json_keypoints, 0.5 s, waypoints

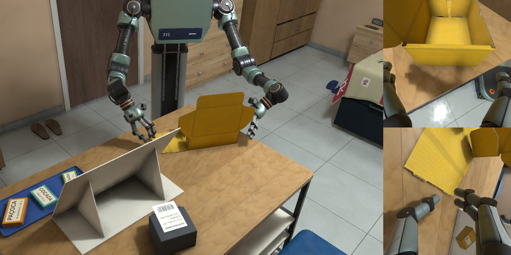R 660 -257 47, 45 45 -77, 54 54 64, 26, tips 0 -22 145, 12 21 146, -12 21 147. L 628 164 41, 7 -76 -64, -100 -6 -4, 126, tips 0 98 130, 12 -100 130, -12 -101 130. Base. Camera 1911 -465 955, -79 25 -56, 26 96 7
{"right": {"points": [605.1, -311.1, 139.2, 647.1, -269.1, 32.4, 672.2, -244.0, 62.2], "thumb": [0.0, -22.4, 145.4], "index": [11.5, 21.2, 146.2], "middle": [-11.5, 20.9, 146.6]}, "left": {"points": [619.8, 255.5, 117.9, 554.8, 159.7, 38.4, 700.5, 167.8, 43.6], "thumb": [0.0, 97.6, 130.4], "index": [11.5, -100.2, 130.0], "middle": [-11.5, -100.6, 130.1]}, "base": [0.0, 0.0, 0.000]}

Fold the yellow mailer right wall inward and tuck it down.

{"right": {"points": [605.3, -311.0, 139.1, 647.2, -269.0, 32.2, 672.3, -243.9, 62.0], "thumb": [0.0, -22.7, 145.8], "index": [11.5, 20.9, 146.2], "middle": [-11.5, 21.0, 146.5]}, "left": {"points": [619.9, 243.5, 114.6, 554.3, 146.3, 37.3, 700.1, 154.5, 41.3], "thumb": [0.0, 102.4, 125.8], "index": [11.5, -102.5, 128.6], "middle": [-11.5, -101.5, 129.3]}, "base": [0.1, 0.1, 0.000]}
